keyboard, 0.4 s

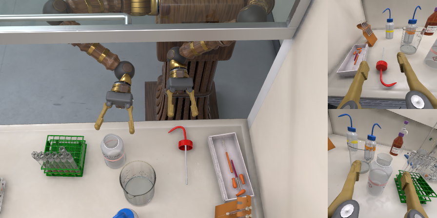R -140 1079 542, -12 18 -98, -99 0 12, 100. L 89 1099 615, 9 25 -96, -97 -20 -15, 72. Camera 1227, 2 87 50, 100 -2 0

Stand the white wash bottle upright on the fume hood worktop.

R> d1 r7 w13
